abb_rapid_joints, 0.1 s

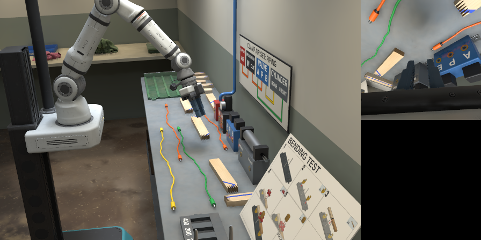R joints 11 26 112 -38 25 59, 598 -168 159, 29 -33 -90, 62 78 -9, 22. Torso joints 560. Base. Camera 380 -1756 755, 8 93 -36, 99 -10 -4
MoveAbsJ [11.3,26.2,112.4,-38.4,25.5,58.7], vmax, fine, tool0;
g_MoveTo 21.6;
Set_torso [559.7];
Set_base [0.0,0.0,0.0];

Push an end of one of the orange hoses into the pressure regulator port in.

MoveAbsJ [12.7,31.0,108.0,-30.9,23.1,66.8], vmax, fine, tool0;
